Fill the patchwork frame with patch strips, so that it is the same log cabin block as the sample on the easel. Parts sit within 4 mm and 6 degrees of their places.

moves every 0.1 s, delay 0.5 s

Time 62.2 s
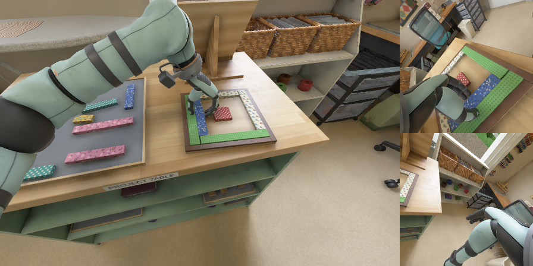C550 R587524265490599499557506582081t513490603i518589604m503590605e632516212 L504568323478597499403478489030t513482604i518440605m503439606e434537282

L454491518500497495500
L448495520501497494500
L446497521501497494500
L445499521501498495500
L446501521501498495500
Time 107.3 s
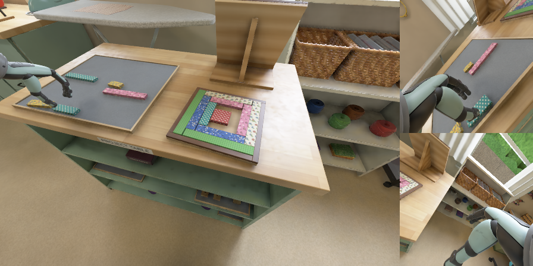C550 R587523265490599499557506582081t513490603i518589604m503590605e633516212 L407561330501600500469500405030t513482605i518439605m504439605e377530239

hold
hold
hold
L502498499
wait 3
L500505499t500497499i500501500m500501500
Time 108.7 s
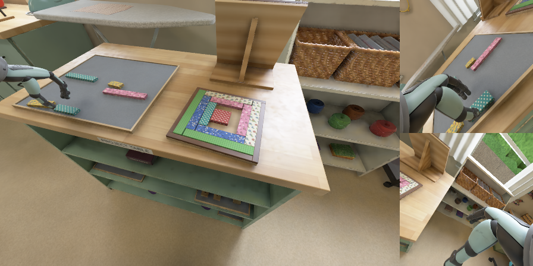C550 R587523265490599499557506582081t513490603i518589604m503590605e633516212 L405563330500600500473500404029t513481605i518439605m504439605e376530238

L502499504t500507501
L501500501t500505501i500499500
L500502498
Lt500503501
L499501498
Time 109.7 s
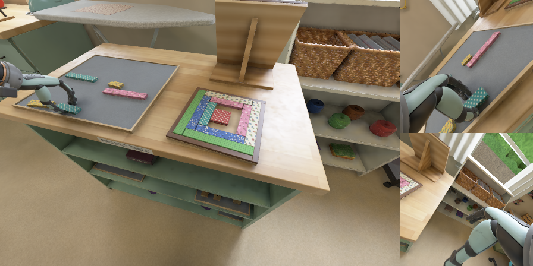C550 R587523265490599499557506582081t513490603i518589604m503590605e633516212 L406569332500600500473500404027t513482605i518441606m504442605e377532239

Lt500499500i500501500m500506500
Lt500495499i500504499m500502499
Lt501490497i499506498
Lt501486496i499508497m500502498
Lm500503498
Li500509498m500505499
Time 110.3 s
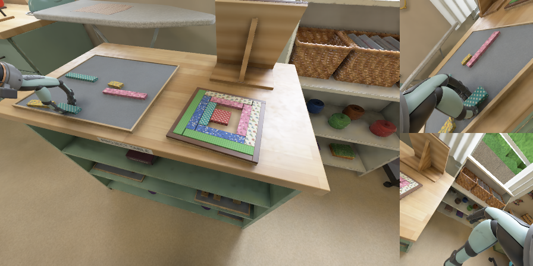C550 R587523265490599499557506582081t513490603i518589604m503590605e633516212 L406569331500600500473500404022t513478605i518444606m504443606e377532239

Li500509498m500505499
hold
L501496499
L501487499
L502478498e503492505
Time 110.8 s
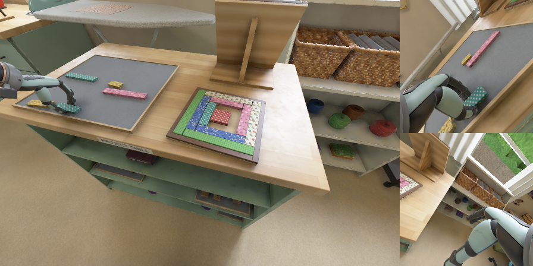C550 R587523265490599499557506582081t513490603i518589604m503590605e633516212 L406569331500600500473500404020t513477605i517445605m504444605e377532239

L511478497e503493504
L522483495
L537488493500501500500
L548490491
L554492489500501500500
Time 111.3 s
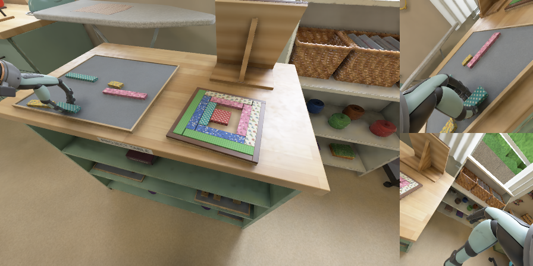C550 R587523265490599499557506582081t513490603i518589604m503590605e633516212 L406567331500600500473500404020t513477605i518445606m503445606e377532239

L557493489
L557495489500502499500
L557496489
L557497489
L558497489500501500500
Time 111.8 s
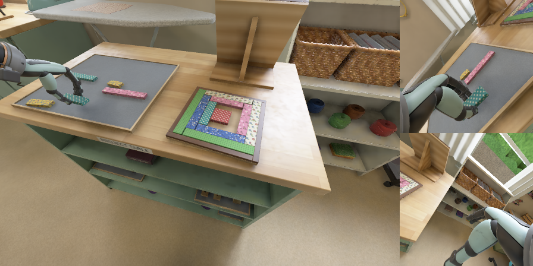C550 R587523265490599499557506582081t513490603i518589604m503590605e633515212 L421559328500600500472500404020t513477605i518445606m503445606e379529243

L557498490500502500500
L557499490
L557500490500501499500
L557501490
L557502490500502500500
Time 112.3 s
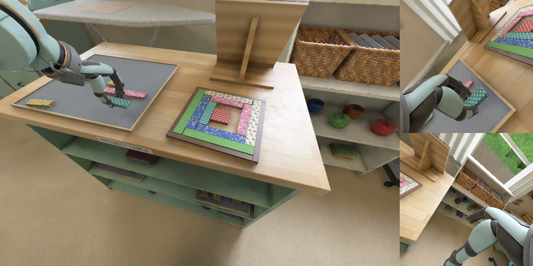C550 R587523265490599499557506582081t513490603i518589604m503590605e633516212 L450557323500600500470500405020t513477605i518445606m503445606e388529256

L556503490
L551504490
L545505491501501499500
L537506493
L528507494500501499500
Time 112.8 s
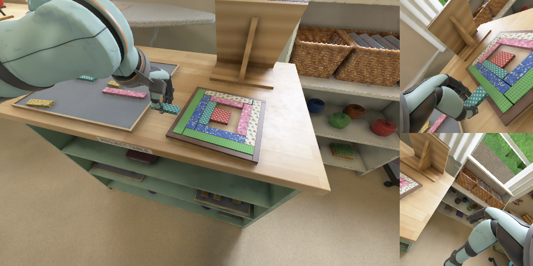C550 R587523265490599499557506582081t513490603i518589604m503590605e633515212 L482557318500600500468500405020t513477605i518445606m503445606e408528272

L518505496
L510503497
L504502498
L501500498
hold
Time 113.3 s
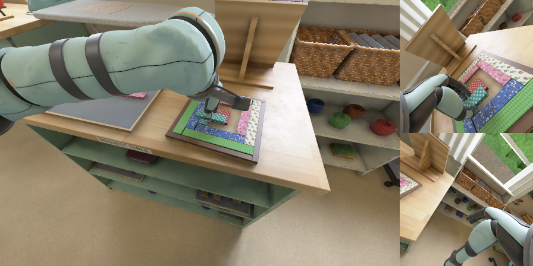C550 R587523265490599499557506582081t513490603i518589604m503590605e632515212 L512561313499600500466500406020t513477605i518445606m503445606e430526280

hold
hold
hold
hold
L498499500
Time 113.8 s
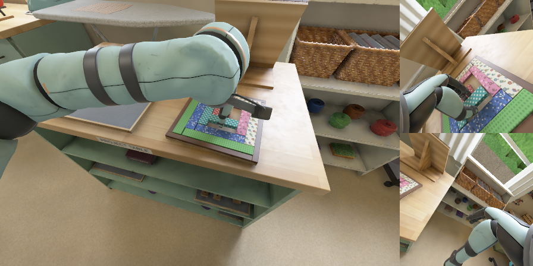C550 R586523265490599499557506582081t513490603i518589604m503590605e632515212 L518563312500600500466500406020t513477605i518445606m503445606e436528281

hold
L498498499
hold
hold
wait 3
L499502498501500499500
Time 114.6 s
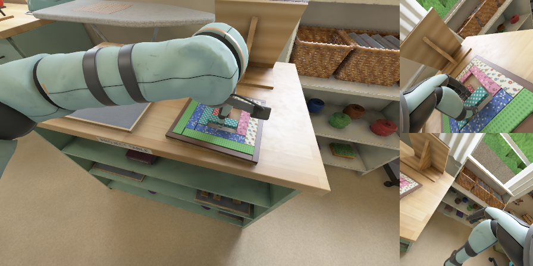C550 R586523265490599499557506582081t513490603i518589604m503590605e632515212 L518563312500600500466500406020t513477605i518445606m503445606e435528281

L500505498502499499500t500491498i500507498m500504498
L499504498t500497499i500502499m500501499
L499502499t500501500i500499500m500499500
L499501499t500501500i500498500m500498500
Lt500501500i500498500m500498500
L499498499t500502500i500497500m500497500
L499496499t500504500i500495500m500496500
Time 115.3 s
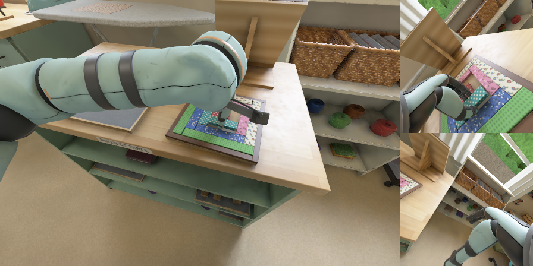C550 R586523265490599499557506582081t513490603i518589604m503590605e632515212 L518565312501600502466502406020t513478605i518445606m503445606e435529281

Lt500503500i500496500
hold
hold
hold
L499493499i500501500
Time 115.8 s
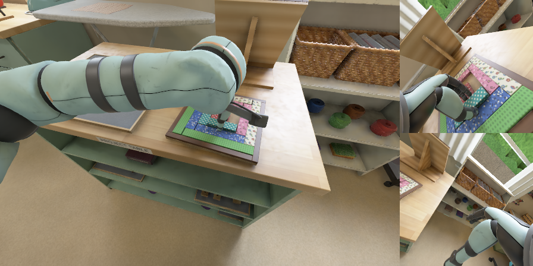C550 R586523265490599499557506582081t513490603i518589604m503590605e632515212 L518566312501600502467502406024t513480605i518443606m503442606e435529281

L498488499
L489486500
L477486502500499500500
L462488505500498500500
L452490507500497500500
L446492508500497500500
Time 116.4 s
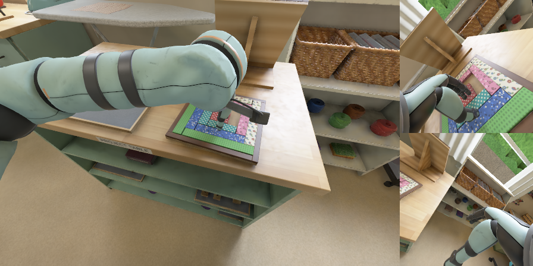C551 R586523265490599499557506582081t513490603i518589604m503590605e632515212 L518565312501600502467502406031t512482605i518439606m503439606e435528281

L443493508499497500500
L442494508499497500500
L443495509
L443497509499497501500
L443497510
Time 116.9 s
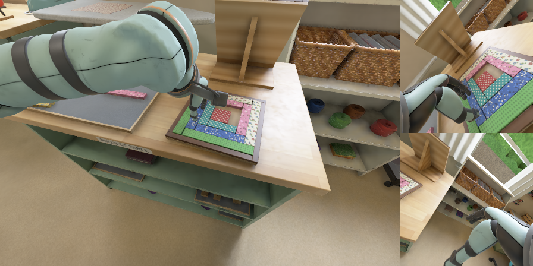C550 R586523265490599499557506582081t513490603i518589604m503590605e632515212 L500558315501600502470502405031t512483605i518440606m503439606e421526278

L443497510500497501500
L443498510500497501500
L443498511500497500500
L444499511500497500500
L444500510500497501500
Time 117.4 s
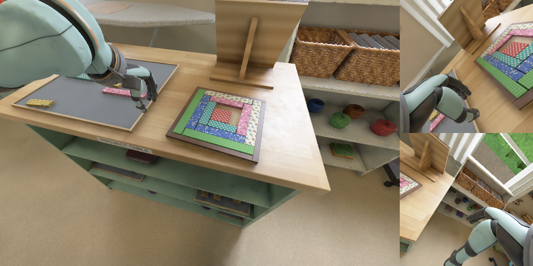C550 R587523265490599499557506582081t513490603i518589604m503590605e633516212 L471556320501600501474501403031t512483605i518440606m503439606e398527265

L444500510500497501500
L444500510500497500500
L444501510500497500500
L444502509500497501500
L445503509500497501500
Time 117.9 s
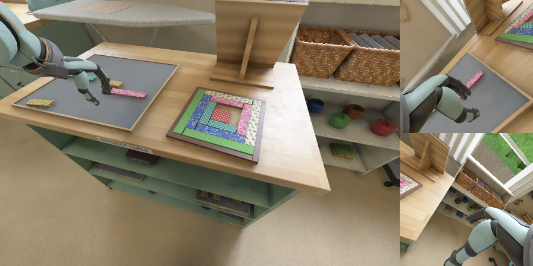C550 R587523265490599499557506582081t513490603i518589604m503590605e633516212 L437556327501600501479501402031t512483605i518440606m503439606e384528250

L449503508500497501500
L455504506500497501500
L463504505
L471504504500498501500
L481503502
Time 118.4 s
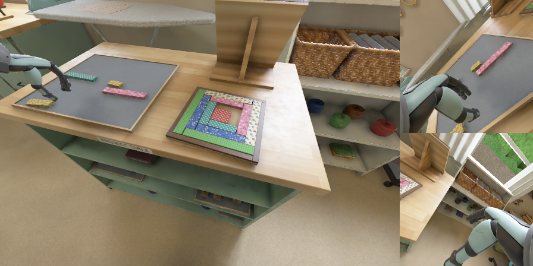C550 R587523265490599499557506582081t513490603i518589604m503590605e633516212 L406558333501600500484500401031t512483605i518440606m503439606e378528241

L489503501e502500503
L495501500
hold
hold
hold
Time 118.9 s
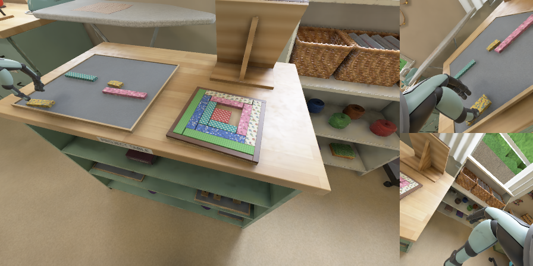C550 R587523265490599499557506582081t513490603i518589604m503590605e633516212 L384561336500600500488500401031t512483605i518440606m503439606e378531241

hold
hold
hold
L502498499
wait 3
L500505498t500497499i500503499m500502499
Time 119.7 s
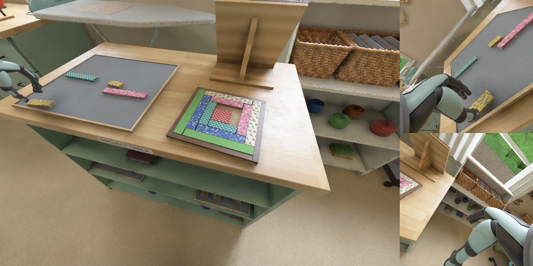C550 R587523265490599499557506582081t513490603i518589604m503590605e633516212 L382562337500600500489500401031t512483605i518440606m503439606e378530242

L499511498t501493499i500506499m500503499
L500511499t500498500i500502500m500501500
L501509500t500495500i500503500m500501500
L501504501t500502500i500497500
L501500502t500502500
L501498503
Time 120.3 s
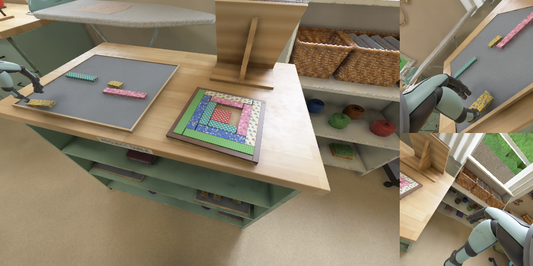C550 R587523265490599499557506582081t513490603i518589604m503590605e633516212 L383563337500600500489500401030t512482604i518440606m503439605e378531241

L501499503
L500500501
L500501498
L500502497
hold
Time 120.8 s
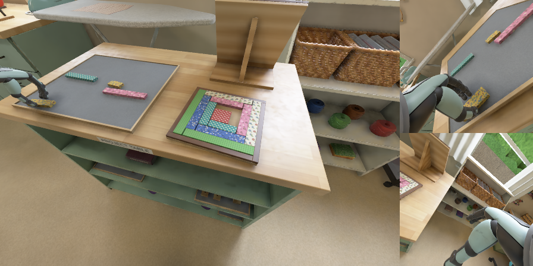C550 R587523265490599499557506582081t513490603i518589604m503590605e633516212 L383568338500600500489500401025t513479604i518442605m503441605e378532242

hold
Lt500498500i500502500m500502500
Lt500496500i500504500m500504500
Lt500496500m500504500
Lt500496500i500504500m500505500
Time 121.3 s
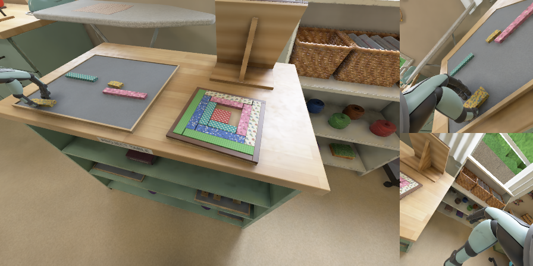C550 R587523265490599499557506582081t513490603i518589604m503590605e633516212 L383569338500600500489500401027t513481604i518441605m503441605e378533242

Lt500499500i499500500m500500499
Lt500495499i499502499m500501499
Lt501491498i500504499m500502499
Lt501489497i500506498
Lm500504499
Li500507499
Lt500491498
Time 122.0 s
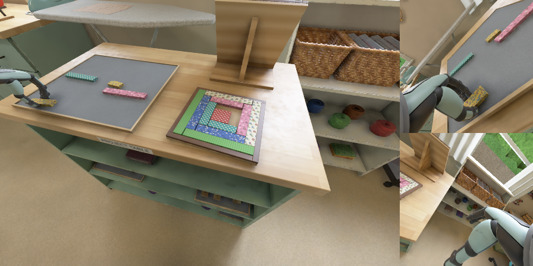C550 R587523265490599499557506582081t513490603i518589604m503590605e633516212 L383569338500600500489500401022t513479605i518444605m503444605e378533242

hold
L500499498
hold
L501497499
L501488499
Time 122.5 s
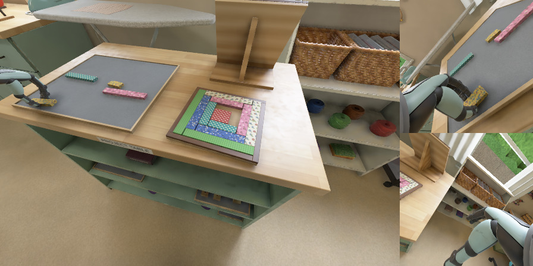C550 R587523265490599499557506582081t513490603i518589604m503590605e633516212 L383569338500600500489500401020t513477604i518444605m503444605e378533242

L502478499
L511478497501504500500
L522483495500509500500
L535487494500513500500
L547490493500516499500
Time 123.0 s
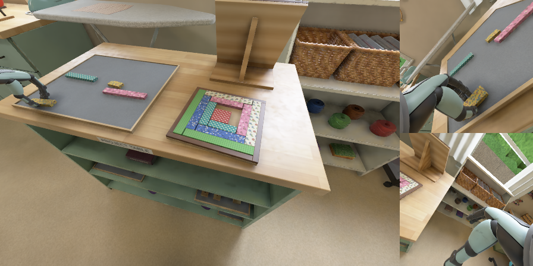C550 R587523265490599499557506582081t513490603i518589604m503590605e633516212 L383569338500600500489500401020t513477604i518445605m503444605e378533242

L552492492500519499500
L555493492500520500500
L556494492500520500500
L556495492500520499500
L556496493500520499500e513503520
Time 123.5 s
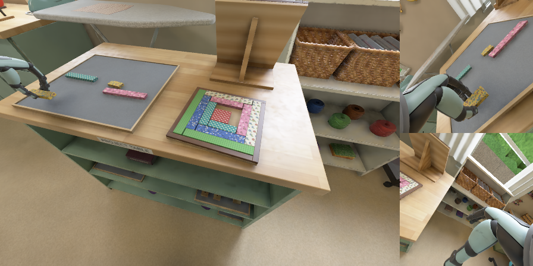C550 R587523265490599499557506582081t513490603i518589604m503590605e633516212 L392560337500600500477500403020t513477604i518445605m503444605e379531243

L557496493500520499500
L556497493500520500500
L556498493500520500500
L556499493499520499500
L555499494499519499500
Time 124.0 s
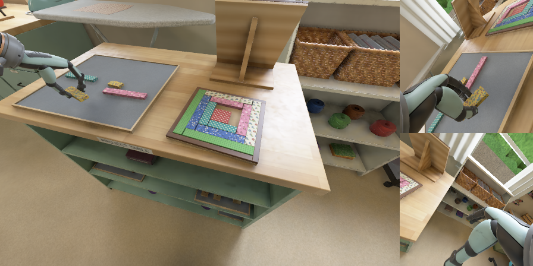C550 R587523265490599499557506582081t513490603i518589604m503590605e633516212 L422557333500600501443500418020t513477604i518445605m503444605e382532248

L555499494500519500500
L555500494501520500500
L555500494501520499500
L555500494500520499500
L555501494500519500500
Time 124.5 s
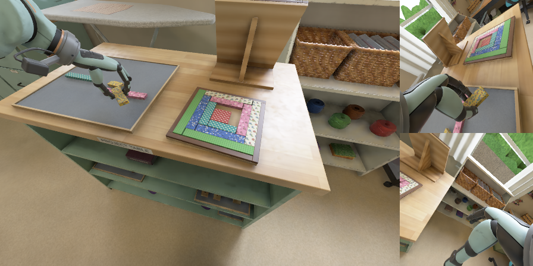C550 R587523265490599499557506582081t513490603i518589604m503590605e633516212 L453556329500600500417500445020t513477604i518445605m503444605e392534261

L555502494500519500500
L555502493500519499500
L554503493501519499500
L549504494501518499500
L543505494501516499500
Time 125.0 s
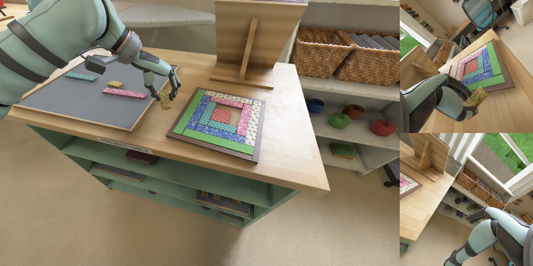C550 R587523265490599499557506582081t513490603i518589604m503590605e633516212 L484557326500600500402500480020t512477604i518445605m503444605e412537275

L535505494501513500500
L527505495501510500500t502490498i499506498
L517504496501506499500
L509503497501504499500
L504501498
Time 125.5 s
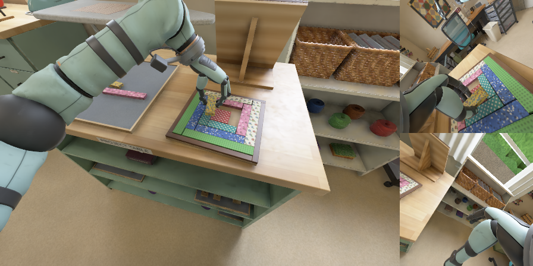C550 R587523265490599499557506582081t513490603i518589604m503590605e632516212 L514560323500600499401500517020t512477604i518445605m503444605e441537282

hold
hold
hold
L499498498500500500500
hold
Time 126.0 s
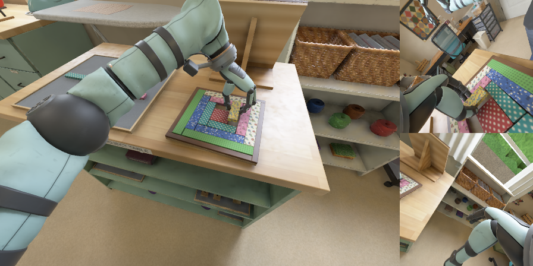C550 R586523265490599499557506582081t513490603i518589604m503590605e632516212 L527563321500600500406500534020t513477604i517445605m503444605e457537281

hold
L499499499t500490497
hold
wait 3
L498498498
L497498498
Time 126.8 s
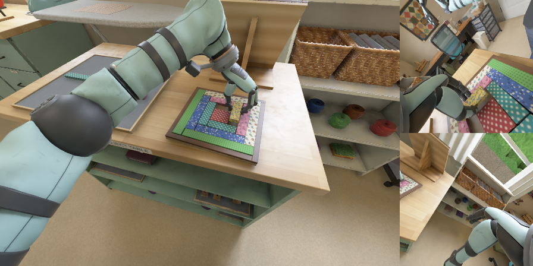C550 R586523265490599499557506582081t513490603i518589604m503590605e632516212 L528564322500600500406500534020t513477604i517444605m503444605e458537281

hold
L498499498
hold
hold
L499502498499501500500
L499505498499503500500t500493498i500505498m500502499
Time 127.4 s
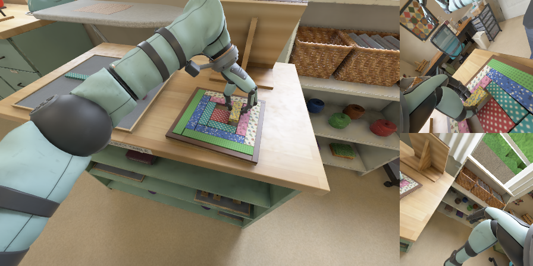C550 R586523265490599499557506582081t513490603i518589604m503590605e632516212 L528563322500600500406500534020t513477604i517444605m503444605e457537281

L500505498t500498500i500502500m500501500
L499503498t500501500i500499500m500499500
L498501499t500501500i500498500m500499500
Lt500501500i500498500m500498500
L499498498t500502500i500497500m500497500
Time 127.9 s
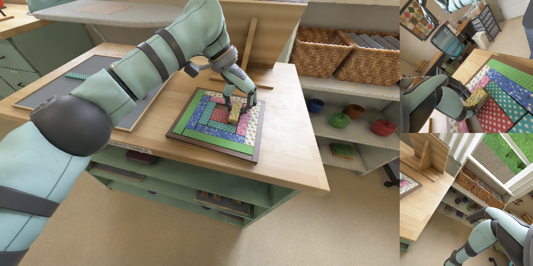C550 R586523265490599499557506582081t513490603i518589604m503590605e632516212 L528564321500600500406500535020t513477604i517444605m503444605e458538281

L499497498t500503500m500497500
Li500498500
hold
Li500499500
hold
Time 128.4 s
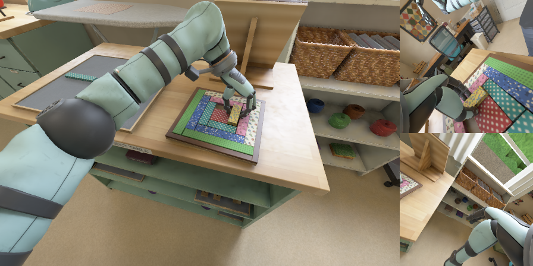C550 R586523265490599499557506582081t513490603i518589604m503590605e632516212 L528566321500600499407500537023t513479604i517442605m503443605e458539281

L499497498
L499492498
L497487499500499500500
L490485502500495500500
L480485506500490500500
L467488511500485500500e466497503
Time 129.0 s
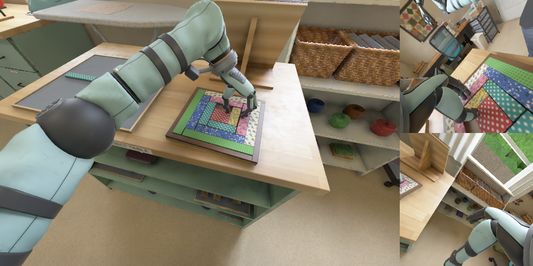C550 R586523265490599499557506582081t513490603i518589604m503590605e632516212 L528566321500600499407500537029t513482604i518440605m503440605e458538281

L457490516500481500500e458498501
L451492518500479499500e456500499
L450494518500478499500
L449495519500477500500
L449496520500477501500
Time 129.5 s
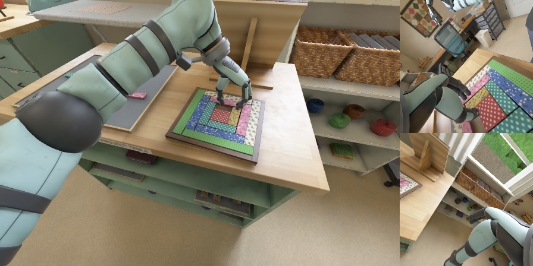C550 R586523265490599499557506582081t513490603i518589604m503590605e632516212 L522560324500600499403500526029t513482604i518439605m503440605e454536282

L449498519500477500500
L449499519500478500500
L449499519500478500500
L449499520500477501500
L449499520500477501500
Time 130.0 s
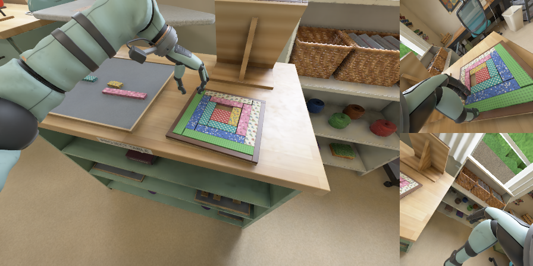C550 R587523265490599499557506582081t513490603i518589604m503590605e633516212 L498557334501600500401501489029t513482604i518439605m503440605e429535281

L450500519501477500500
L450501519501477500500
L451502519500478501500
L454502518500480501500e496496497
L459503516501481501500
